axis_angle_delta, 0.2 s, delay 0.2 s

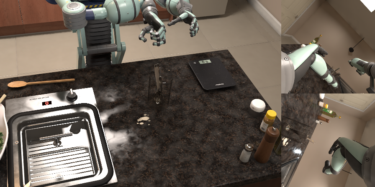R 571 107 291, 69 -67 -28, 69 72 1, 16, tips 17 25 107, 17 68 108, 6 44 74, -10 40 66. L 393 319 229, 61 -79 -7, -79 -59 -16, 96, tips 15 12 123, 21 -106 124, 4 -106 125, -13 -107 122. Camera 1706 -290 1144, -69 23 -68, 27 96 5

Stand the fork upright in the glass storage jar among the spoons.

right position: -1.2 -0.7 0.5; rotation: -0.15 0.44 -0.89 0.5; gripper: 1.6; thumb: 0.0 0.0 -0.1; index: 0.0 0.0 0.0; middle: 0.0 0.0 0.0; ring: 0.0 0.1 -0.1
left position: 0.0 0.0 0.0; rotation: -0.53 -0.84 -0.10 0.1
